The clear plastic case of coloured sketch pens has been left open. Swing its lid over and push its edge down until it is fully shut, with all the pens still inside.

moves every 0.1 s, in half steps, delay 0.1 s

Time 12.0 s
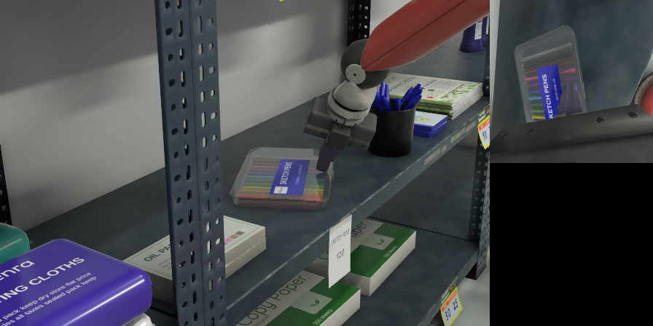C520 R529612545477588541595529491000e598517469

R519458487500500500500
R536456477502500501535
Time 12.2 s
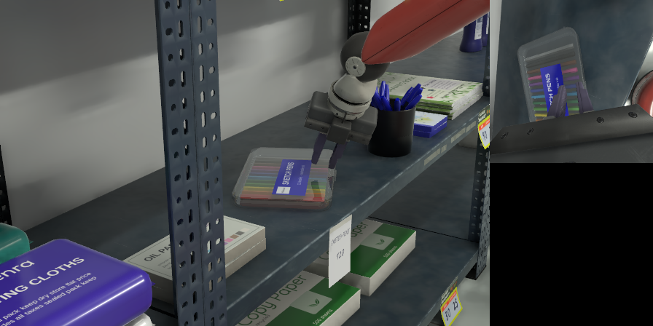C520 R530608544478589541595528491027e600516469

R557460463
R572466453500500500540
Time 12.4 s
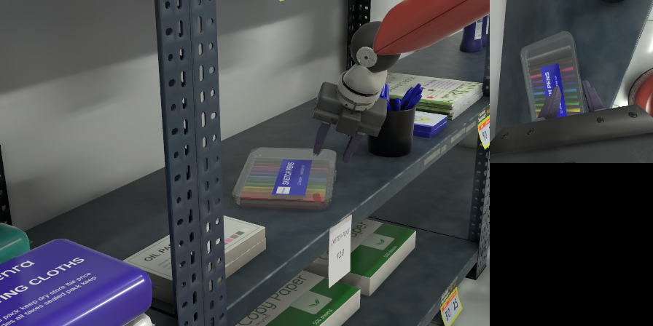C520 R534604542477588541595529491049e605515467

R583474445500500500533
R585478444500500500540
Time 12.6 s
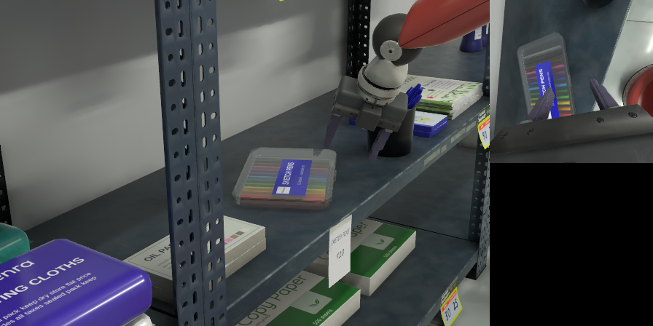C520 R542601537477588541595529491077e616513465

R576482448498500499526
R560484459
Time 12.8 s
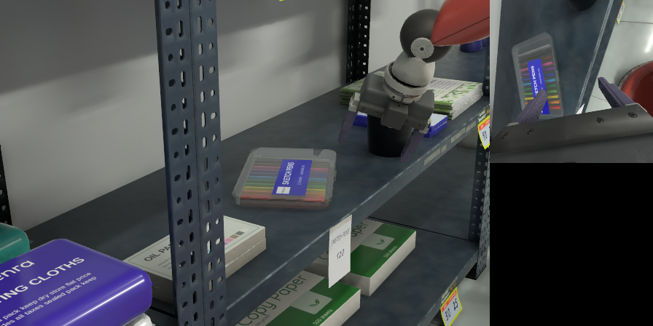C520 R551599531477588541595529491105e629513463

R534492477
R513498491
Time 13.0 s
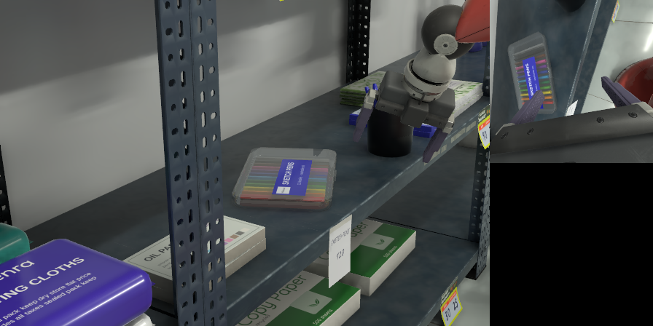C520 R557597527477588541595529491110e638514461

hold
hold
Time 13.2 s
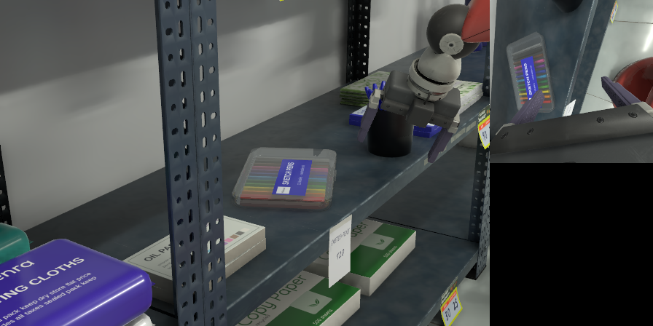C520 R557597527477588541595529491110e640515460

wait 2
R498500499
R496500499
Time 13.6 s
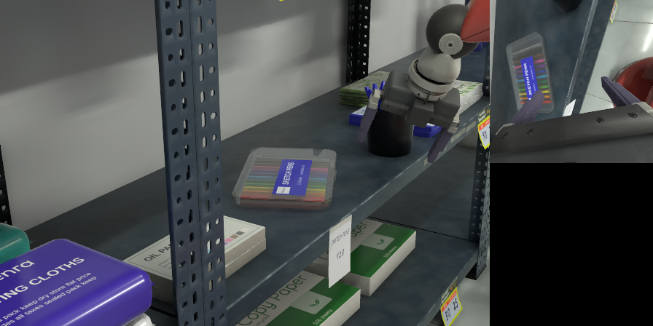C520 R557597527477589541595529491110e640514460

hold
R499500498
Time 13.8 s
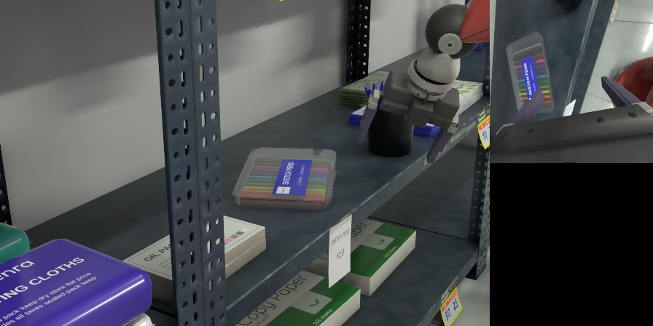C520 R557597527477589541595529491110e640514460

hold
hold
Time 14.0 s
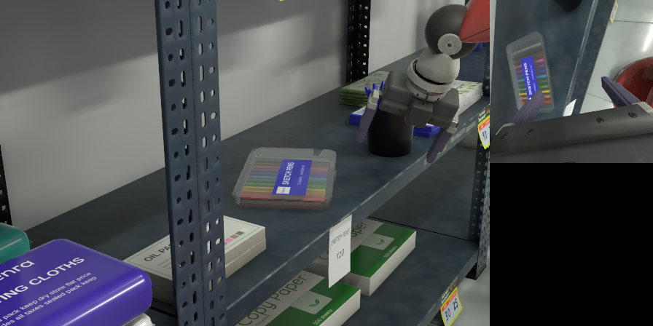C520 R557597527477589541595529491110e640514460

hold
hold
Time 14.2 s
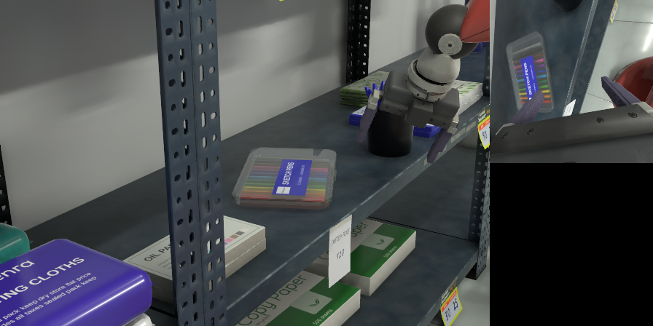C520 R557597526477589541595529491110e640514460

hold
hold
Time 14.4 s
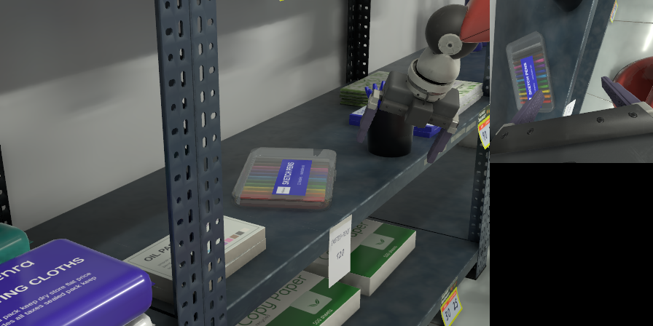C520 R557597526477589541595529491110e640514460

hold
hold
